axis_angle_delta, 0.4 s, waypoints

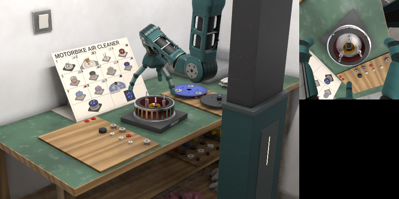R 380 -92 944, 0 0 -100, -45 89 0, 148, tips 0 -98 144, 85 49 144, -85 49 144. Base. Camera -730 1197 1541, 62 -70 -36, -75 -66 0

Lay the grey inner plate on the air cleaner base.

position: 0.1 -1.9 0.3; gripper: 14.7; thumb: 0.0 1.4 0.9; index: -1.2 -0.7 0.8; middle: 1.1 -0.7 0.8
base: 0.0 0.0 0.0
